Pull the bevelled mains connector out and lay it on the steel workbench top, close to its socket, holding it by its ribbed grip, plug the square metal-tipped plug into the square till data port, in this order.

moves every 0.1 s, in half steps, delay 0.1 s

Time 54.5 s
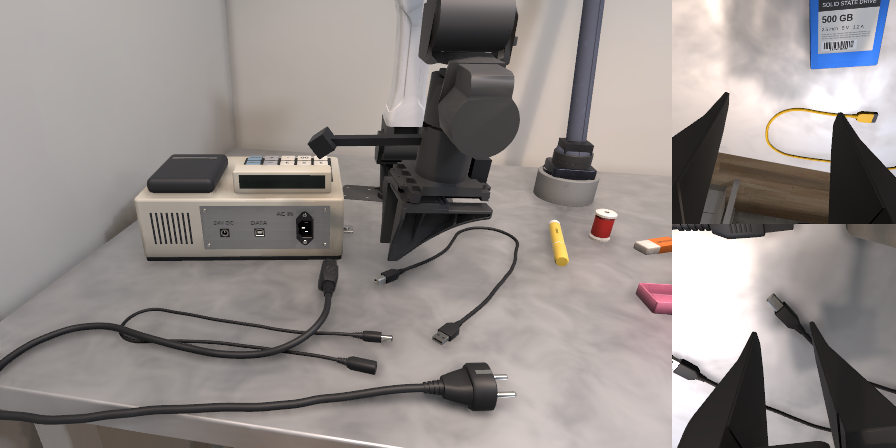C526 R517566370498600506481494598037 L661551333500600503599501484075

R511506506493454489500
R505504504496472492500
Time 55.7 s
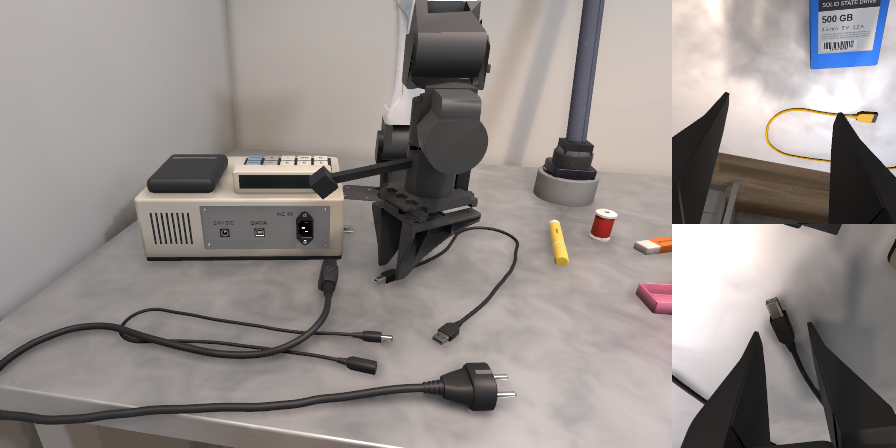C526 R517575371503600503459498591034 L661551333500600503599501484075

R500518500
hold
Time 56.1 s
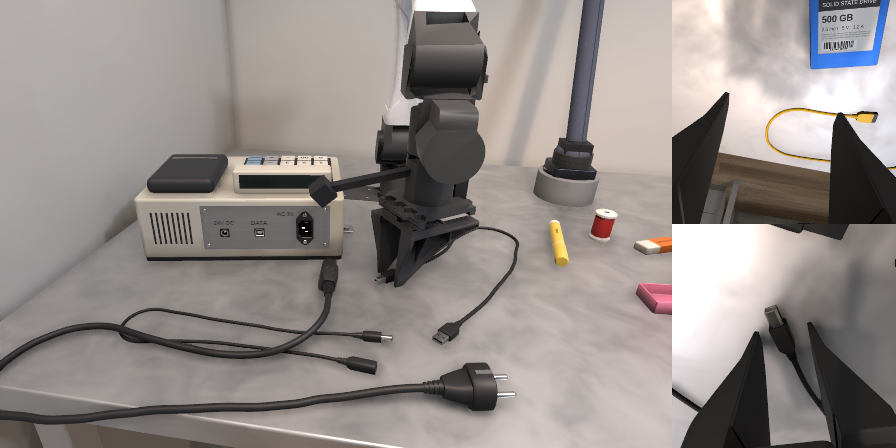C526 R517576371502600502458499591020 L661551333500600503599501484075

R498508506
hold
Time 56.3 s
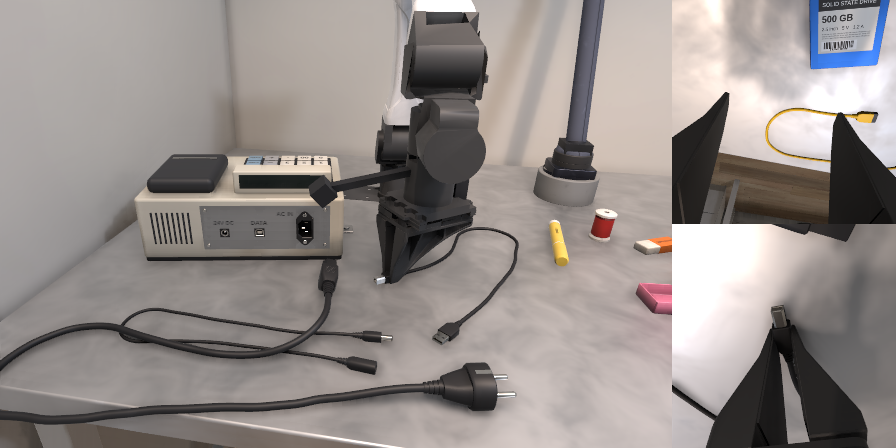C526 R517576371502600502458499591011 L661551333500600503599501484075

hold
hold
R503498505504508499500
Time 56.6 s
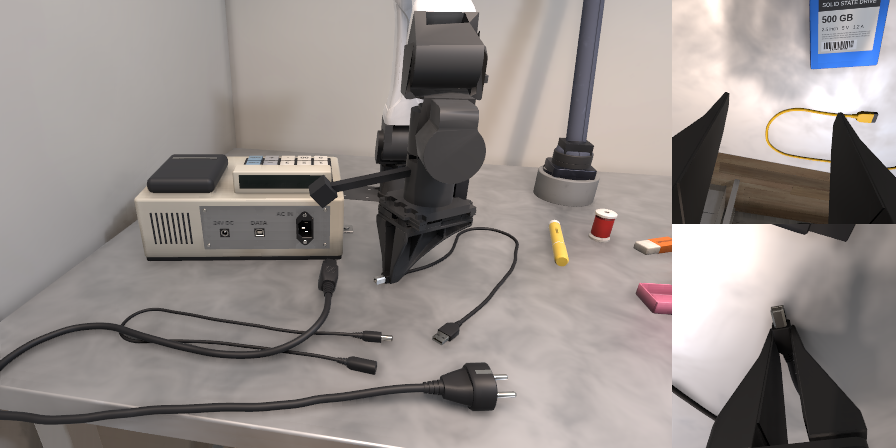C526 R517576371502600502458499591011 L661551333500600503599501484075

R501488503503518499500
R494472498502536501500
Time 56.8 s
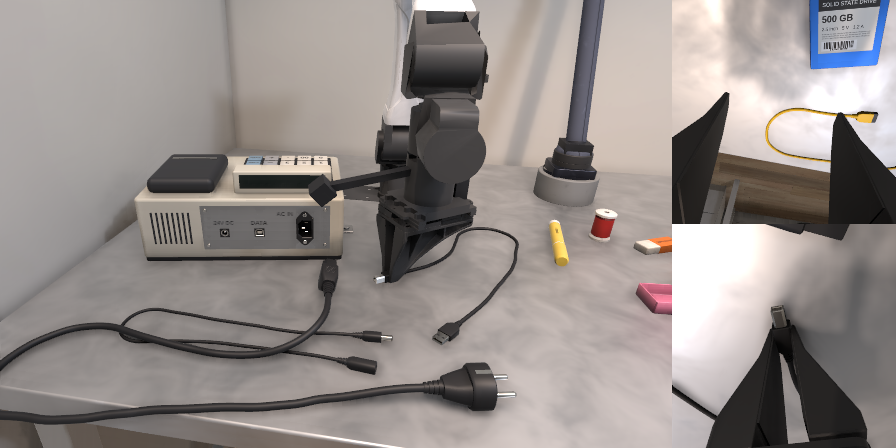C526 R517575371503600503466498594011 L661551333500600503599501484075

R487460495501552503500
R475448492501568503500
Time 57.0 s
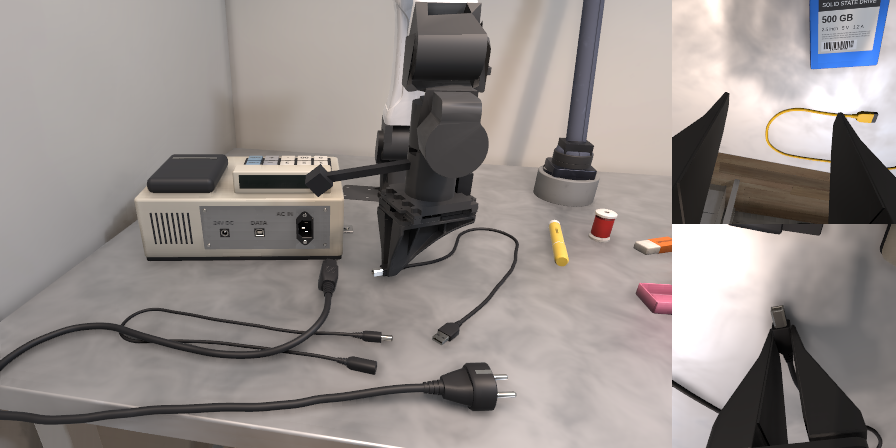C526 R516572371502600503479497598011 L661551333500600503599501484075

R458444492501578503500
R437446491501584503500
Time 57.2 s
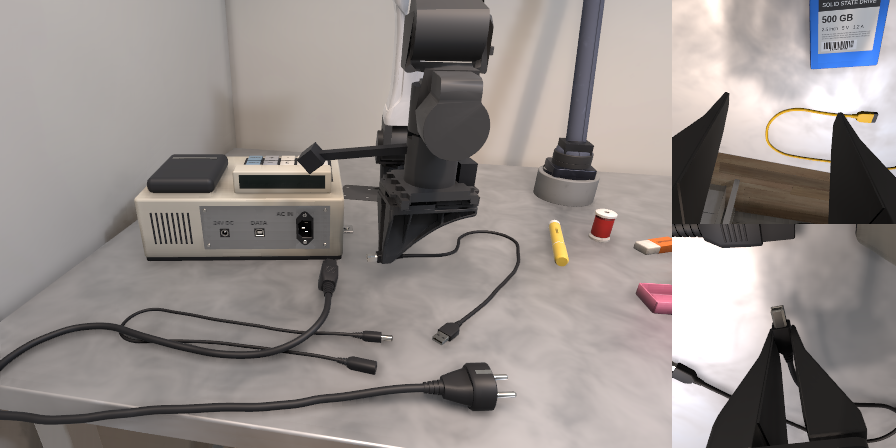C526 R511565370502600502512497599011 L661551333500600503599501484075

R423454495503586503500
R415468501503586503500
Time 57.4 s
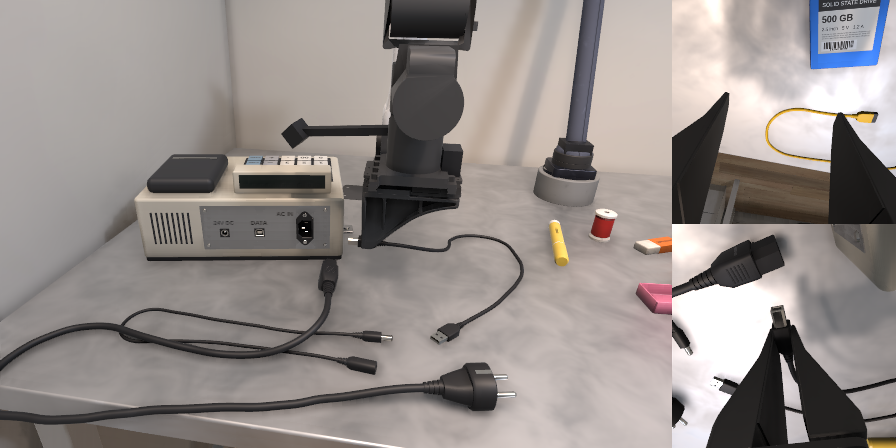C526 R505561369502600502534497594011 L661551333500600503599501484075

R414480505503584503500
R411488506501586503500
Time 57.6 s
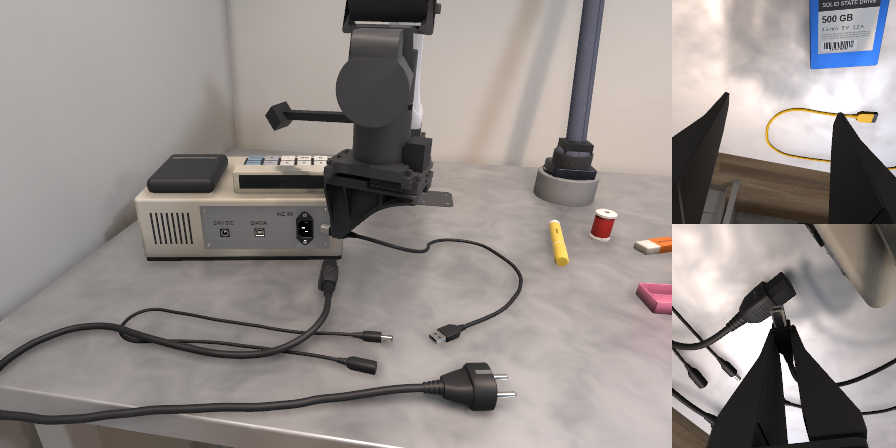C526 R495559370502600503565496576011 L661551333500600503599501484075

R413494506501584503500
R421500509504586501500
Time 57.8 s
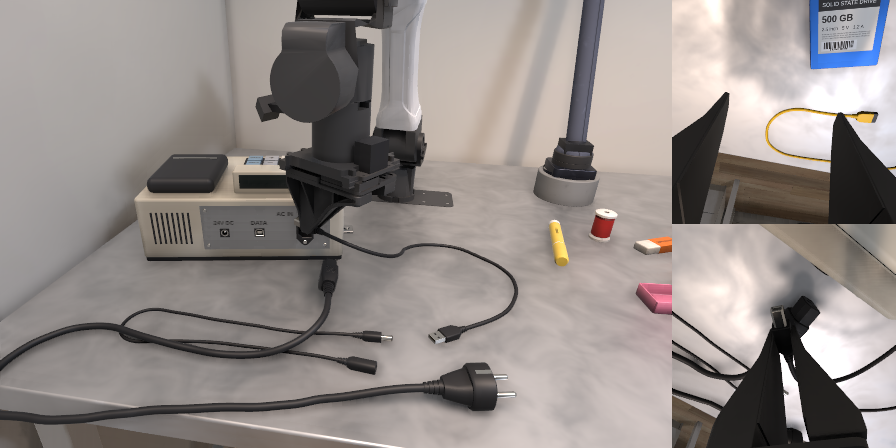C526 R487559370502600502584497554011 L661551333500600503599501484075

R434504509504584501500
R449506508503576503500
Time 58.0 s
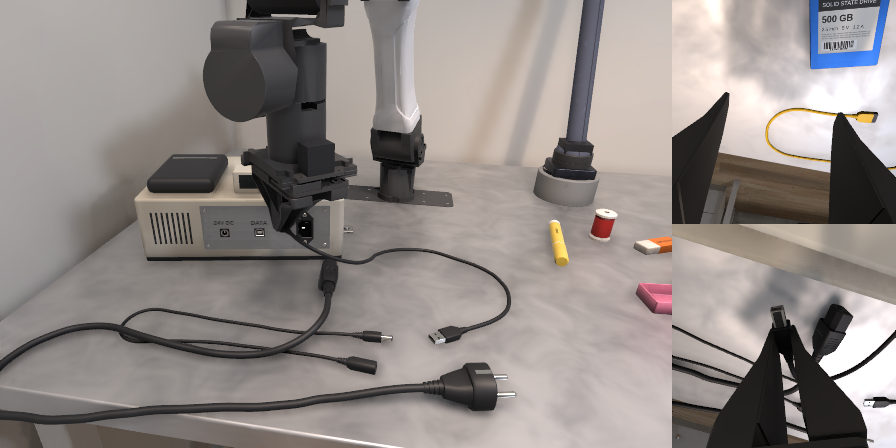C526 R482559370503600503594497534011 L661551333500600503599501484075

R462504506501564503500
R475504504502544501500
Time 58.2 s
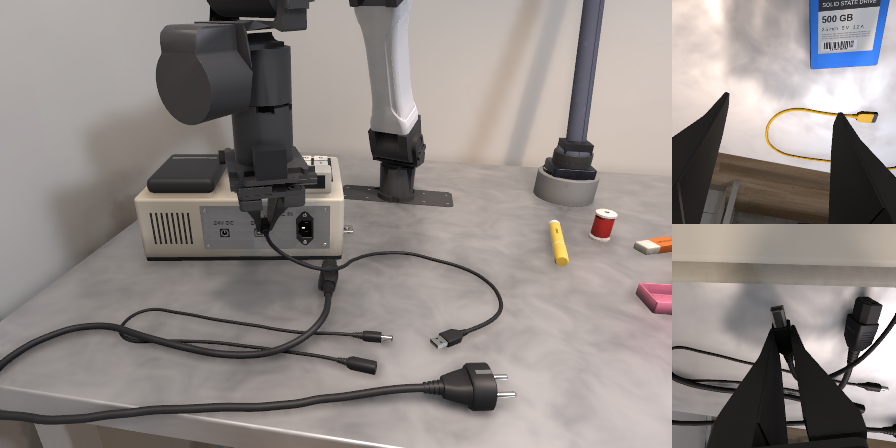C526 R478559371503600502600497508011 L661551333500600503599501484075

R482502502502530501500
R489502501502516501500
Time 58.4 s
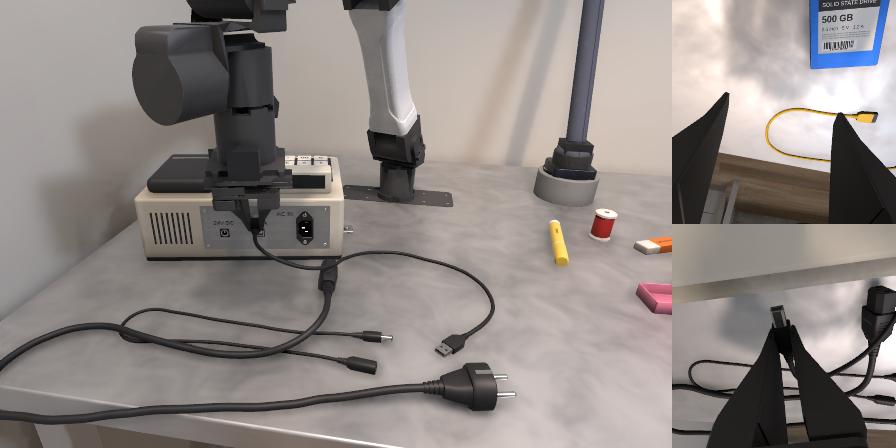C526 R477560371503600503600497500011 L661551333500600503599501484075

hold
hold
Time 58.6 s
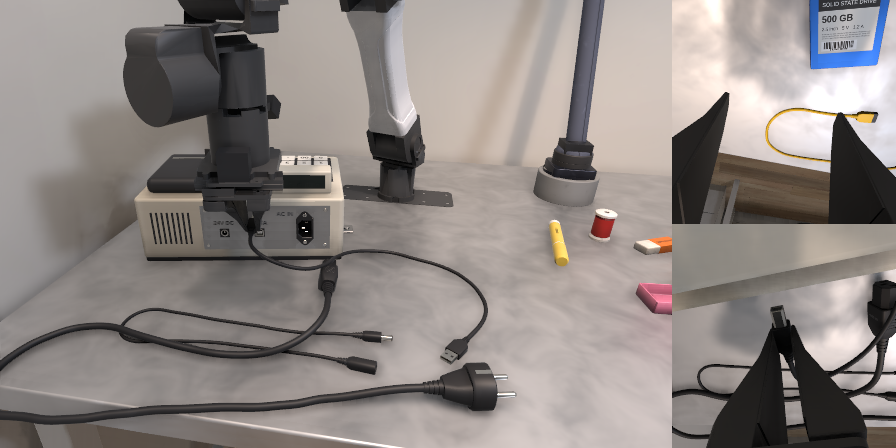C526 R476560371503600503600497499011 L661551333500600503599501484075

R497500501
hold
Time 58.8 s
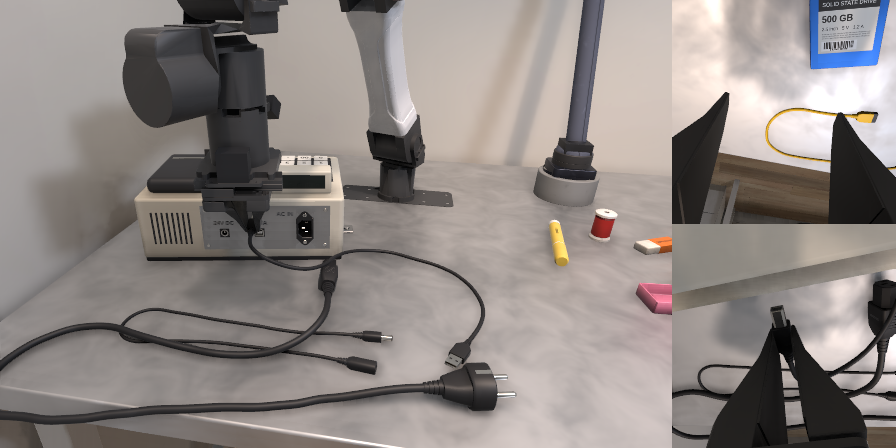C526 R476560371503600502600497499011 L661551333500600503599501484075

hold
hold
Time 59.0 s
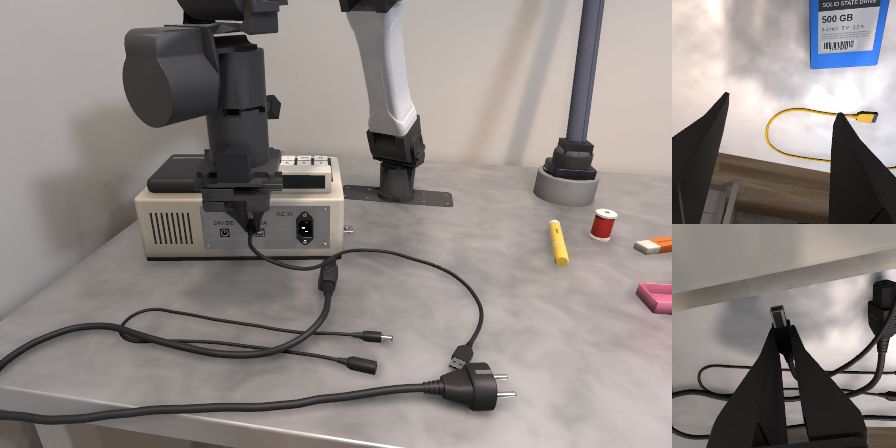C526 R476560371503600502600497499011 L661551333500600503599501484075

R501508503504496499500
R505514504509490499500
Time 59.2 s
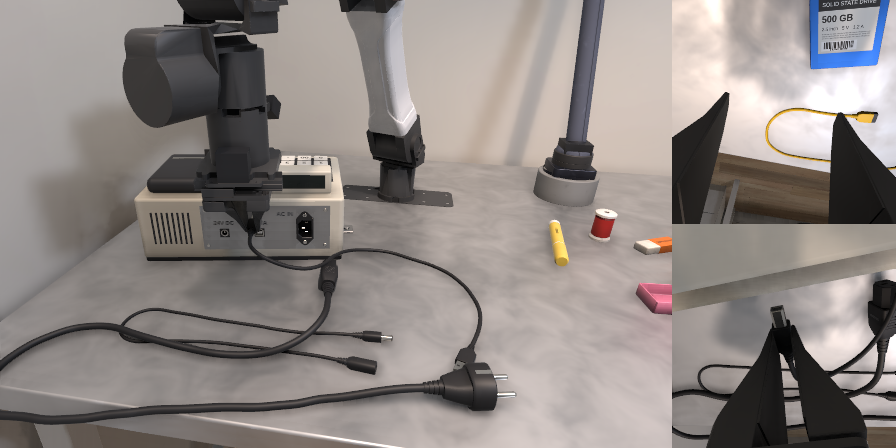C526 R477560371503600503600497500011 L661551333500600503599501484075

R506524508515486499500
R507532511517484499500
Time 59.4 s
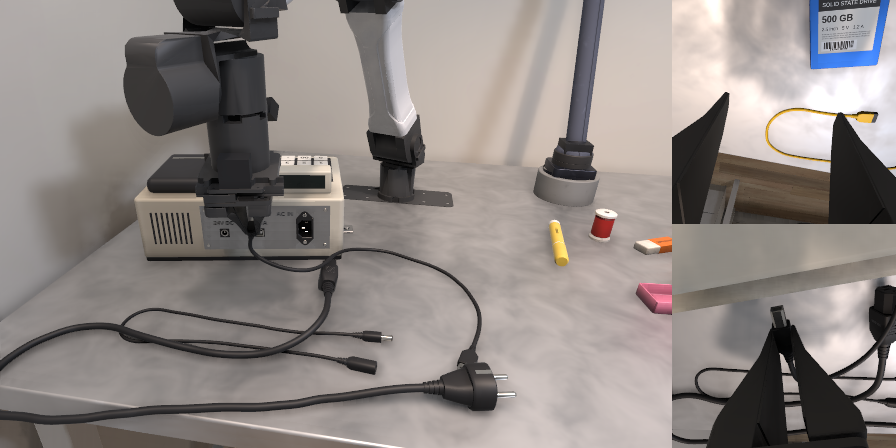C526 R477563372502600508600497506011 L661551333500600503599501484075

R507534511515484501500
R504528512511488499500
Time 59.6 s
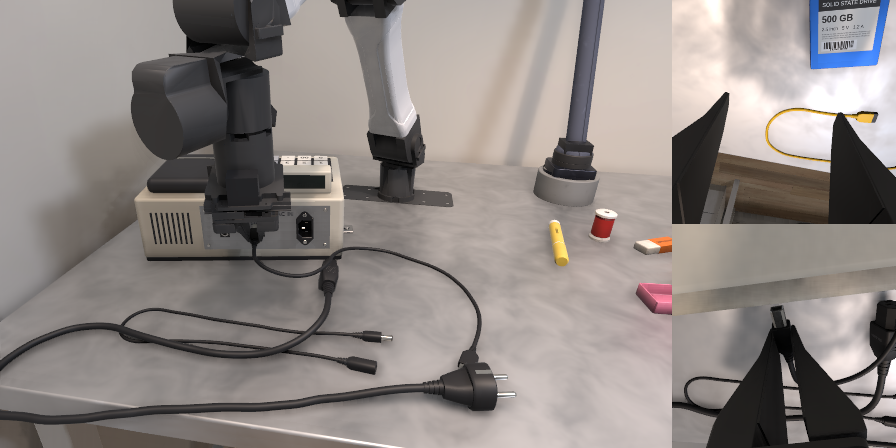C526 R478566373502599513599497510011 L661551333500600503599501484075

R501516509506494500500
R497508508
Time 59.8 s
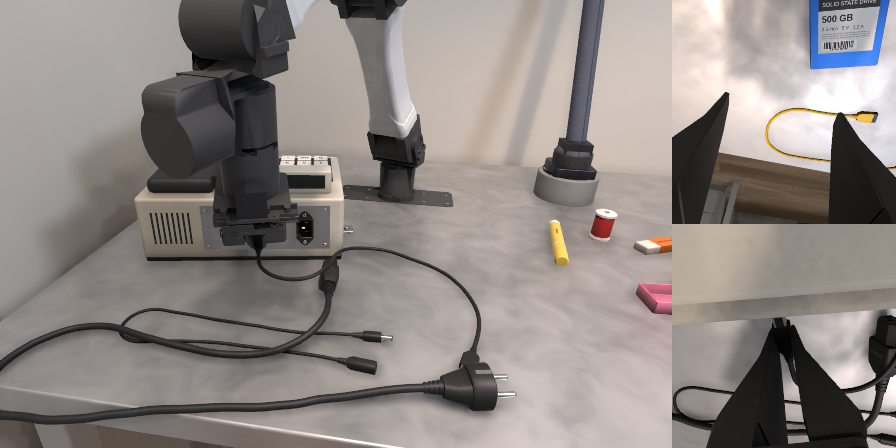C526 R477566373501599514599497511011 L661551333500600503599501484075

R497504508502500501500
R499502508
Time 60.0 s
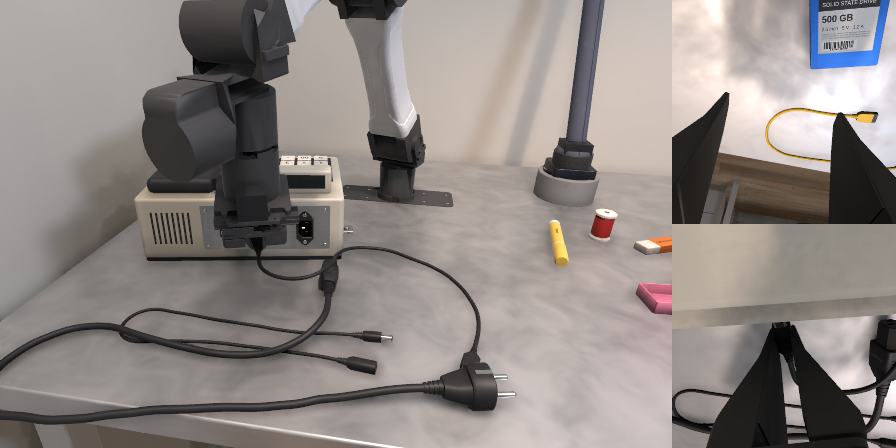C526 R477567374501599514599497511011 L661551333500600503599501484075

R497500509
R497498509499500502500
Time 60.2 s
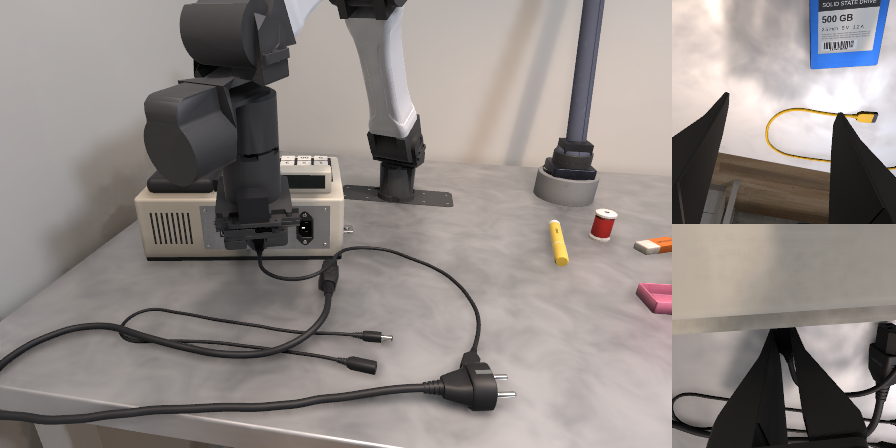C526 R477567375502599515599496511011 L661551333500600503599501484075

R499498510
R501496511499500502500
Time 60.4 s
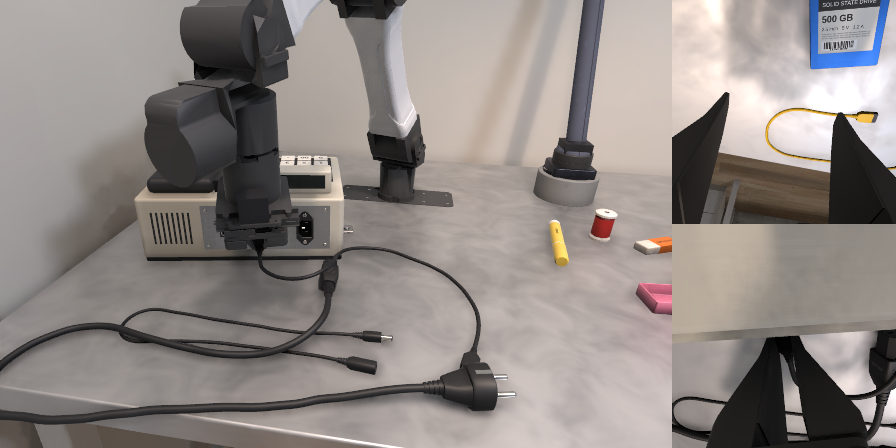C526 R477567376501599514599497511011 L661551333500600503599501484075

R504498512502500501500
R508500513504500499500
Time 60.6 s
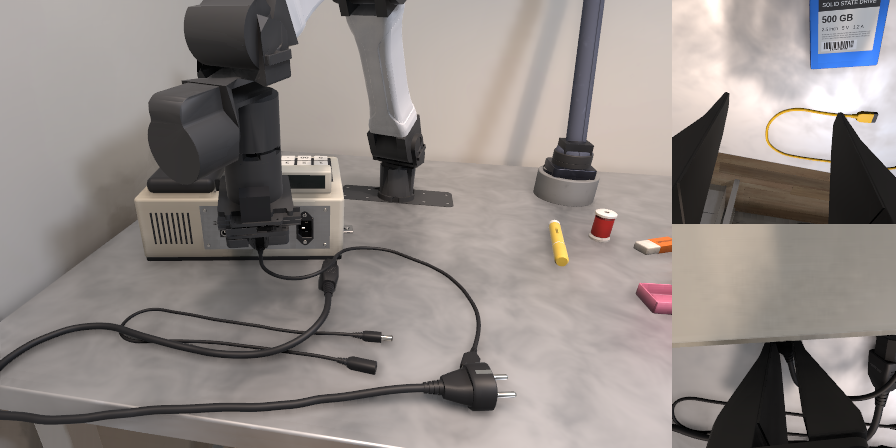C526 R478567376501599514599497512011 L661551333500600503599501484075

R509500516503504499500
R509500522501510498500
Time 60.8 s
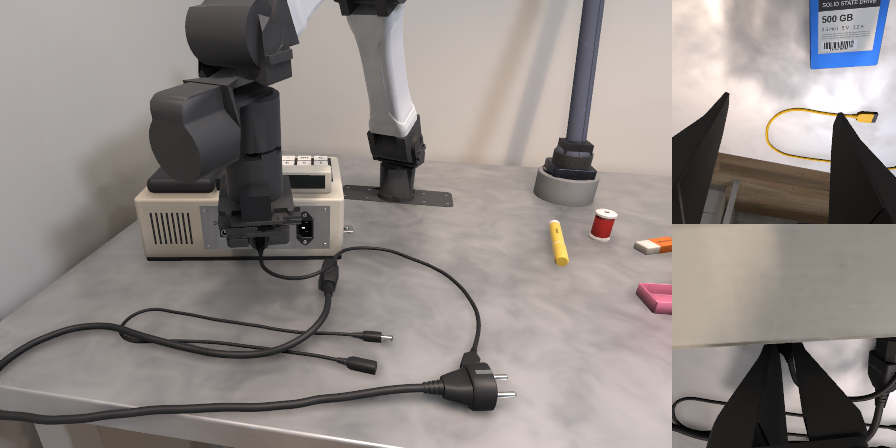C526 R478567376500599513599498510011 L661551333500600503599501484075

R511498529501514496500
R512496540502518494500
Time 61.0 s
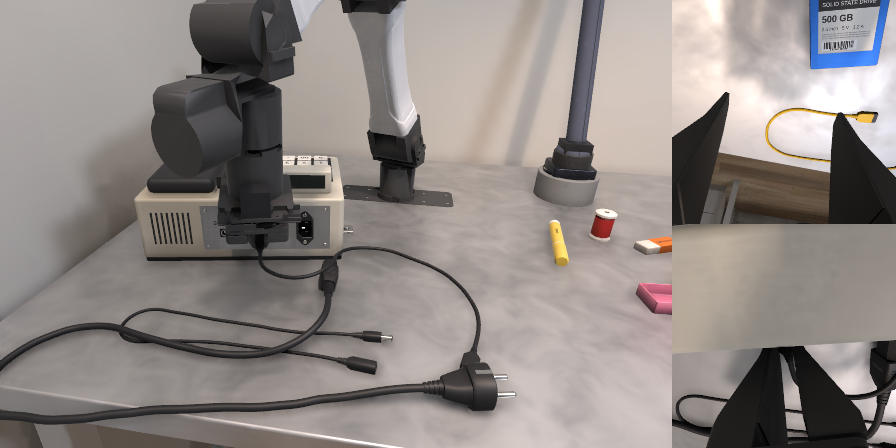C526 R477567376500599510600499508011 L661551333500600503599501484075

R512494551507518492500
R511492561514516490500
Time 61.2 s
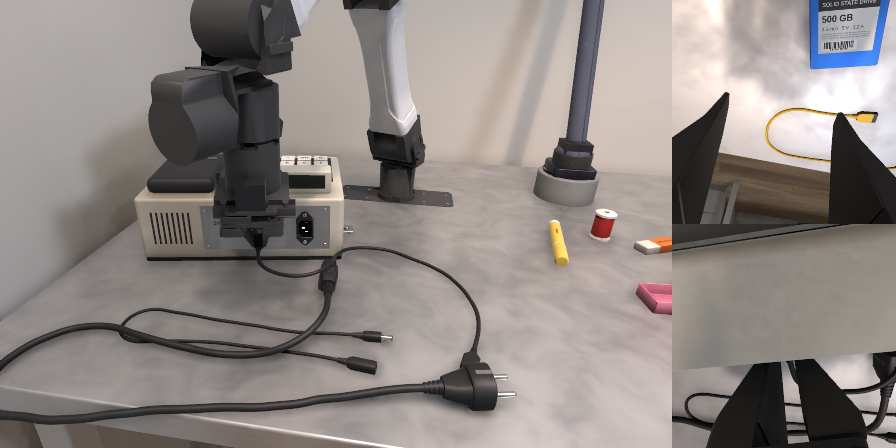C526 R477567376501600505600499503011 L661551333500600503599501484075

R513492561
R513494561522508493500
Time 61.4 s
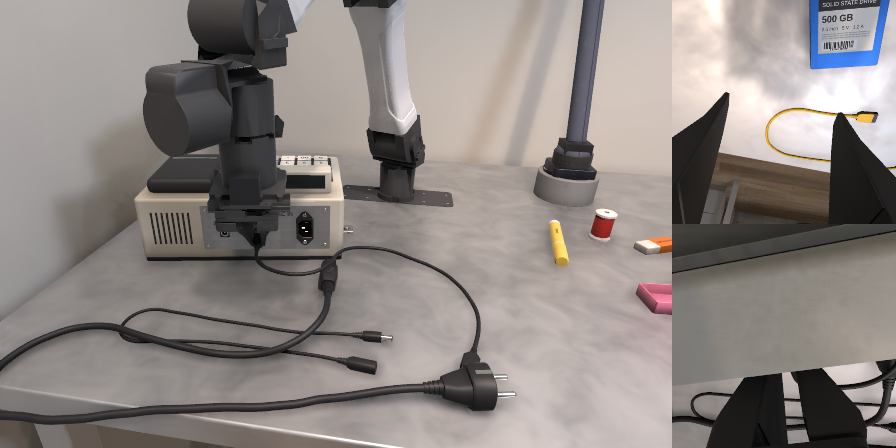C526 R477567376502600503600498500011 L661551333500600503599501484075

hold
hold
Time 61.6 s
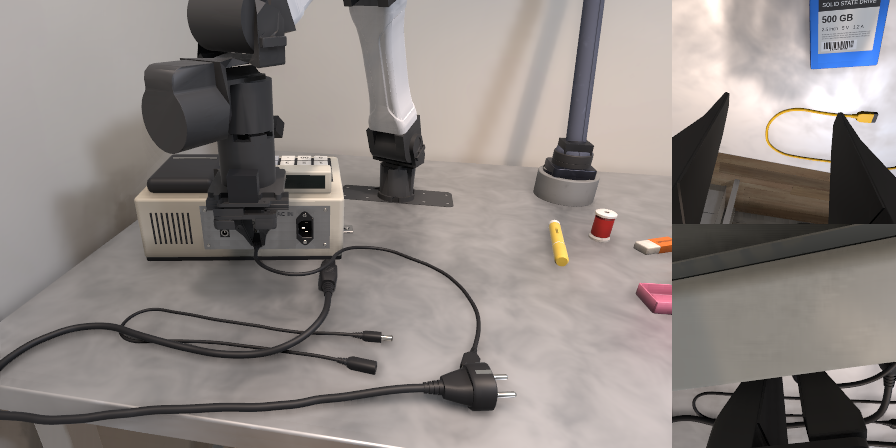C526 R477567376502600502600498500011 L661551333500600503599501484075

R518484591539504490500
R522474622553504486500
R531464652567504483500
R538452680580504481500
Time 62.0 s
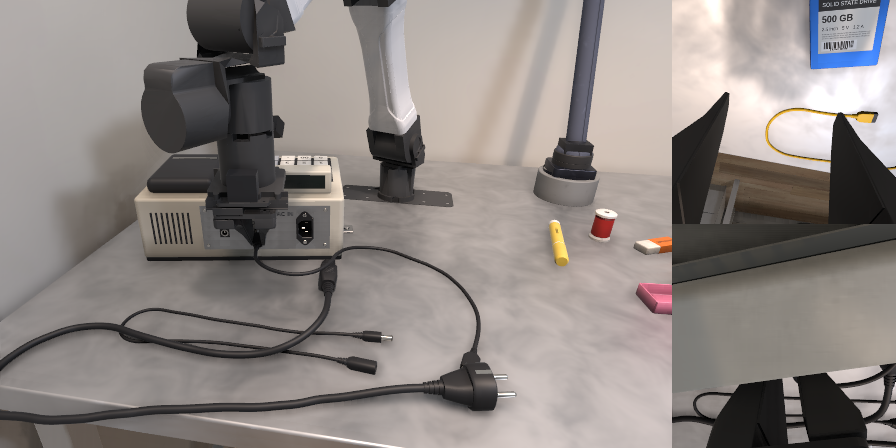C526 R477567377503600503600497500011 L661551333500600503599501484075

R542442700590502478500
R546434718599502475500
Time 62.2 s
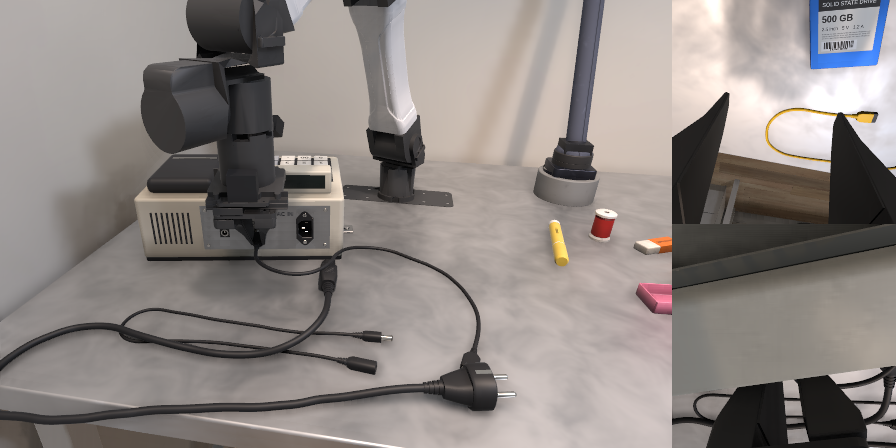C526 R477566378503600504600497499011 L661551333500600503599501484075

R544432724603500476500
R539430727603500476500
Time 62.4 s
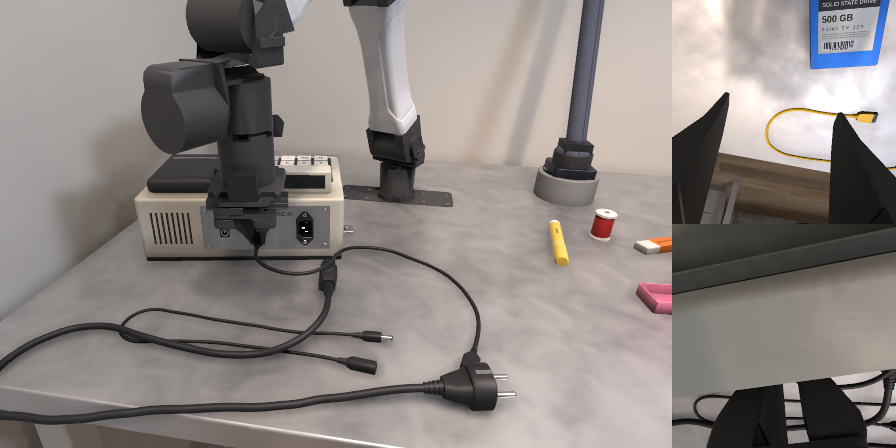C526 R477567378503600505600497499011 L661551333500600503599501484075

R539430729604500478500
R538430730
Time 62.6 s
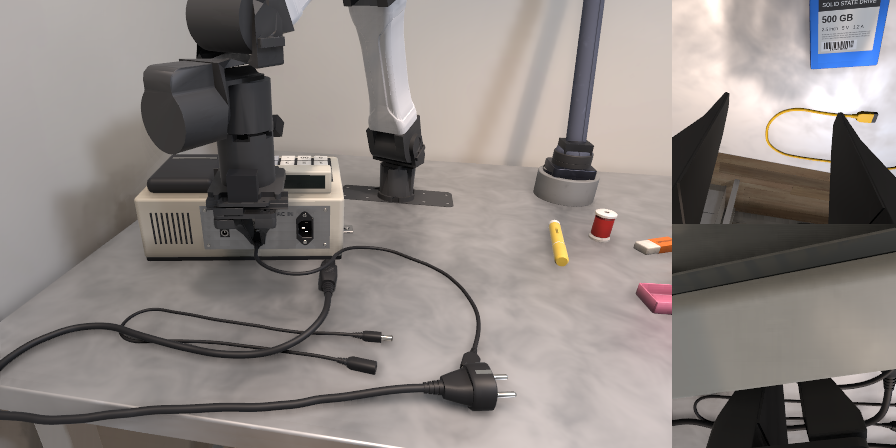C526 R477566378502600504600498499011 L661551333500600503599501484075

R538430730
hold
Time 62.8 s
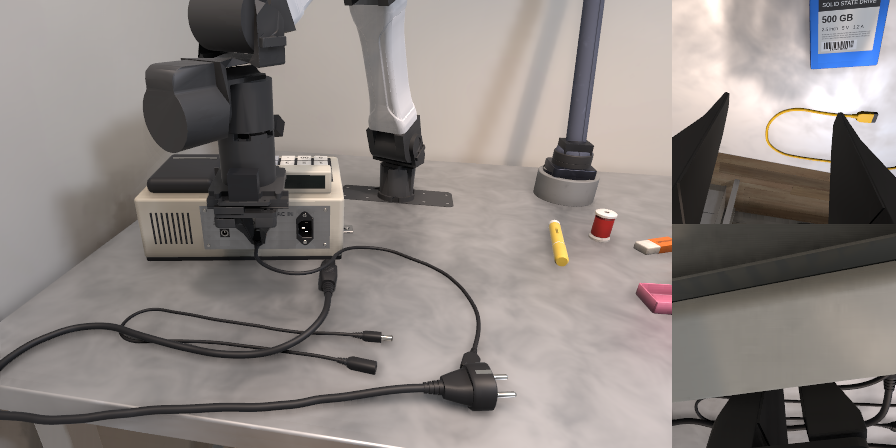C526 R477566379502600504600498499011 L661551333500600503599501484075

hold
R534454679580502481500
R529474626556502485500
R515488568529502491500
R502500513505502497500
R492502474487500500500
R486502442475498504500
R485500440473498506500
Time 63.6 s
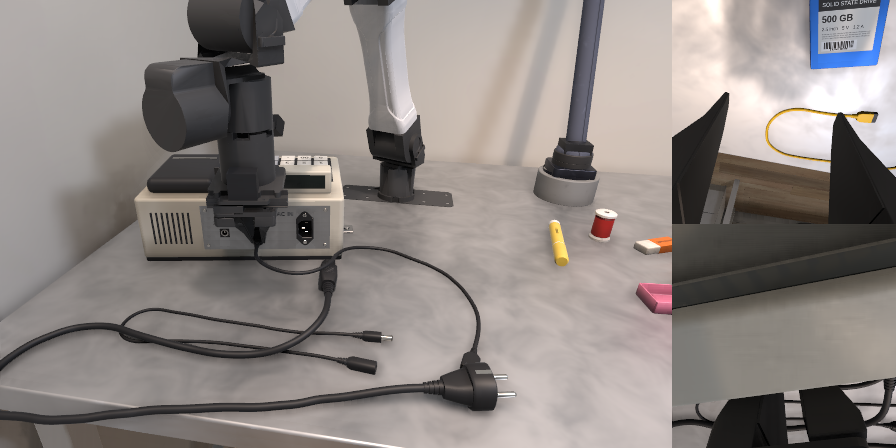C526 R477567376503600501600497500011 L661551333500600503599501484075

hold
R481500443
hold
R484500446475500504500
R488500473487500502500
R492498497497502501523
R496498501500502500500
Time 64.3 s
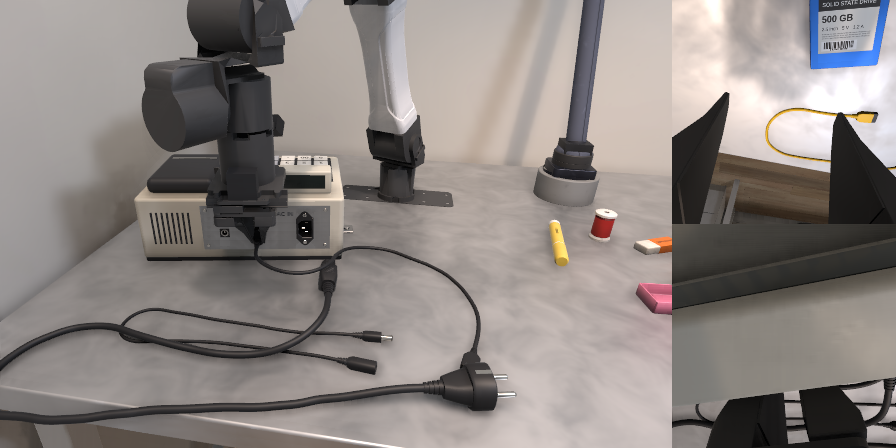C526 R477567377503600502600497500013 L661551333500600503599501484075

hold
hold
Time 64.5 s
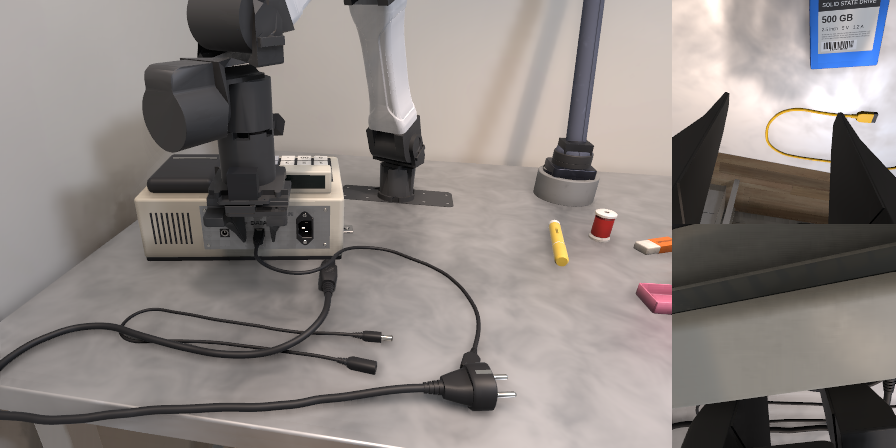C526 R477566377503600503600497499034 L661551333500600503599501484075

R497500495
R499492491498500499500
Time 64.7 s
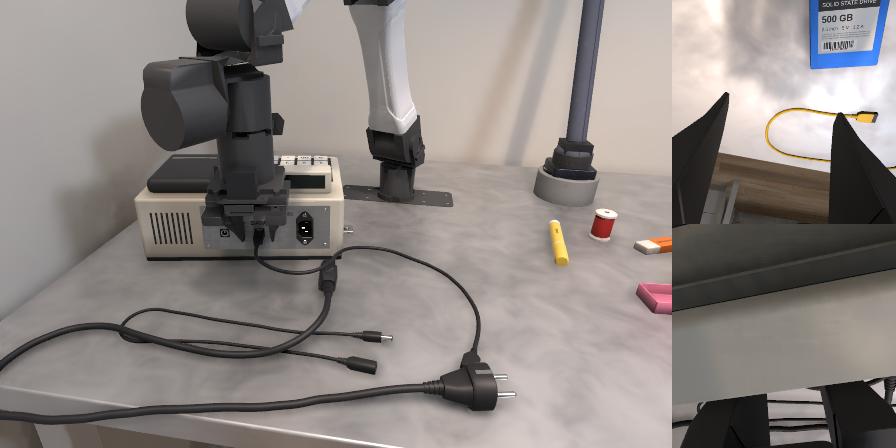C526 R477566377503600502600497499034 L661551333500600503599501484075

R501482485498500499529
R502466482
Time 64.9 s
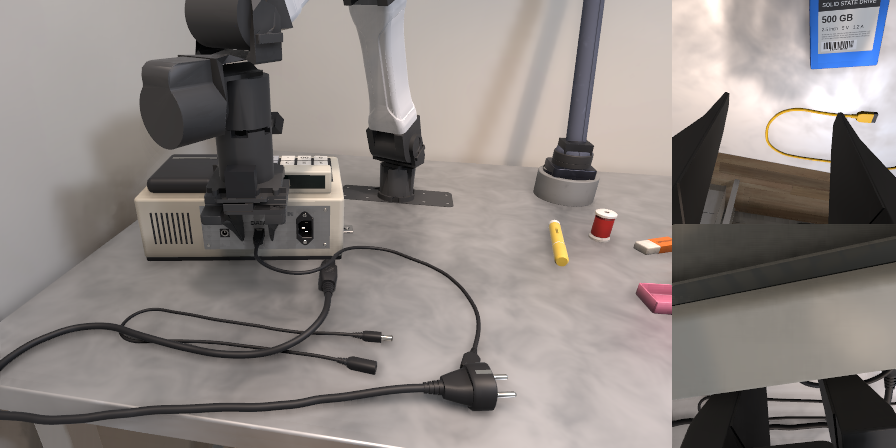C526 R477564376503600502600497499061 L661551333500600503599501484075

R510450478501500498525
R515436475
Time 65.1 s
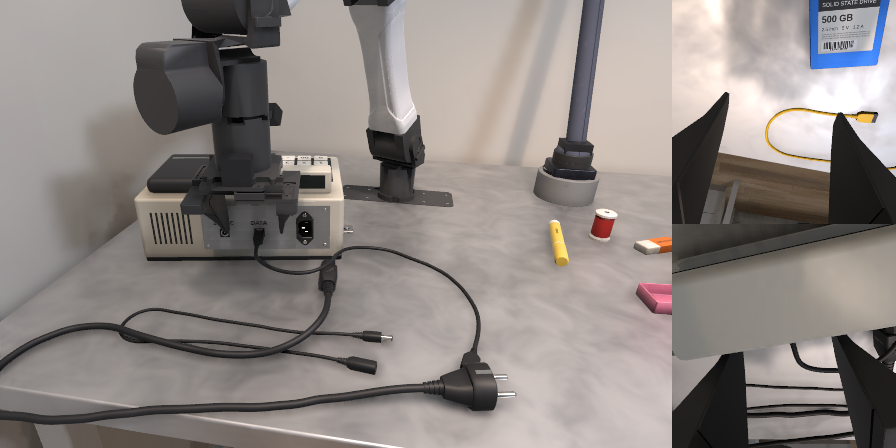C526 R477558374503600502600497499075 L661551333500600503599501484075

R518432477
R518444485
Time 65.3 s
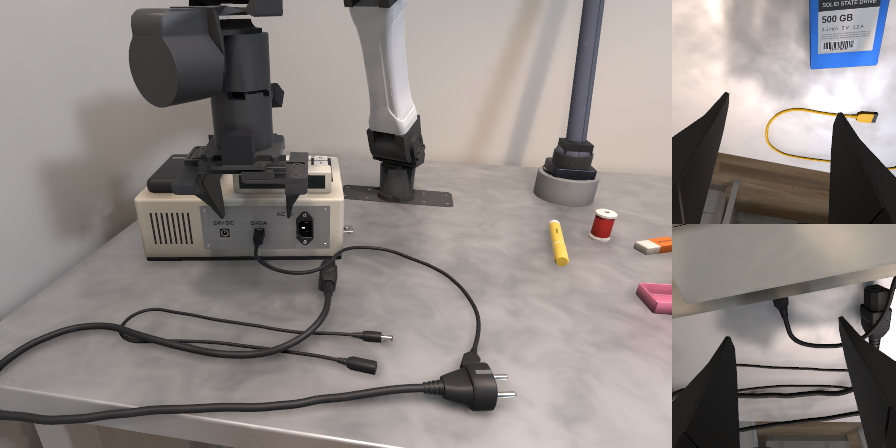C526 R479553372503600502600497500075 L661551333500600503599501484075

R513460492
R508480494
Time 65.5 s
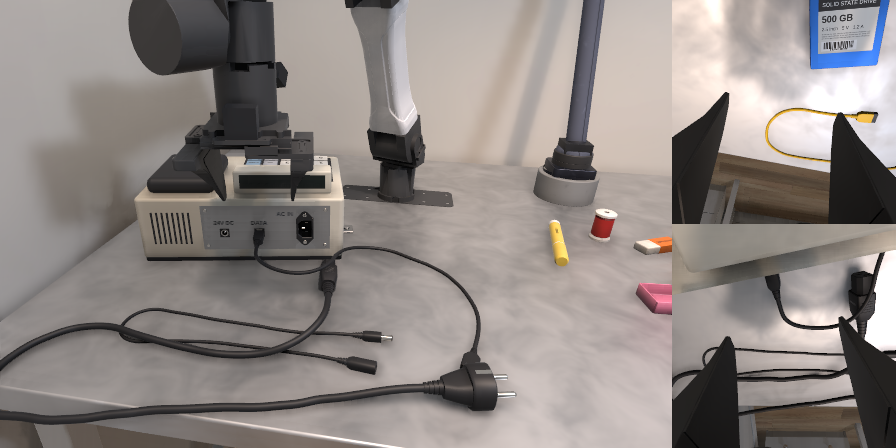C526 R480548371503600502600497500075 L661551333500600503599501484075

hold
hold
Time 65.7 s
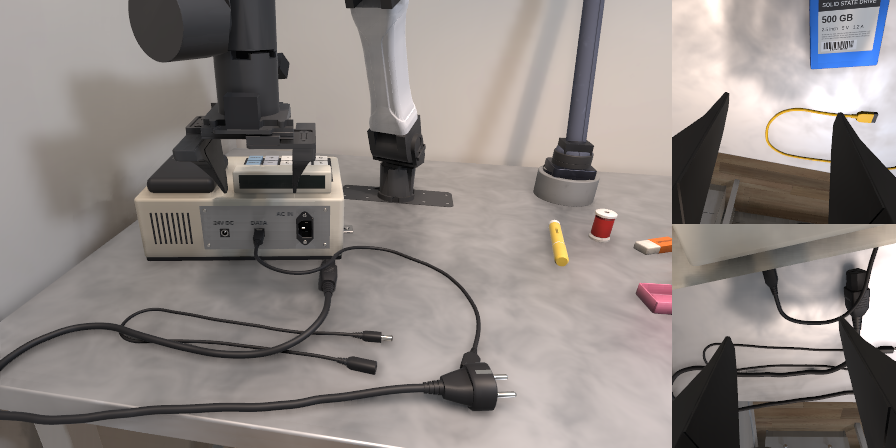C526 R480548371503600502600497500075 L661551333500600503599501484075

hold
hold
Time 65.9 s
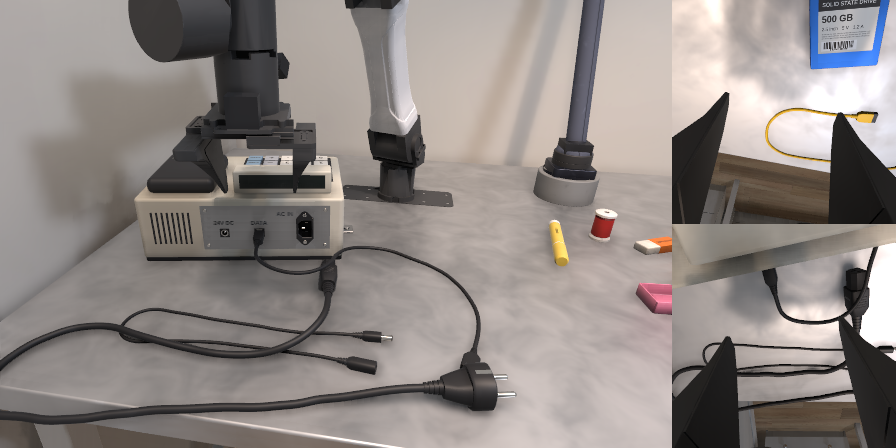C526 R480548371503600502600497500075 L661551333500600503599501484075

hold
hold
